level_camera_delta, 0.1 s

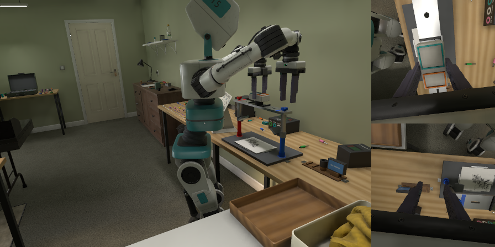R 447 238 1052, -1 100 0, -33 0 94, 52. L 403 274 1335, 0 100 1, 91 -1 40, 58. Base. Camera 576, -2 29 96, 100 7 0

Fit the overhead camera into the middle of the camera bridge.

R500500500 L500504500500500500490 B500500500
